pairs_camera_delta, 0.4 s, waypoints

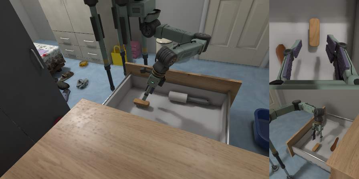R 68 24 797, -28 67 69, 42 -56 71, 61. Camera 1223, -10 -76 -64

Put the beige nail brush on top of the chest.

position x=-18 y=+46 z=+48 rotation rx=+0.0 ry=+0.4 rz=+0.4 grip=-6
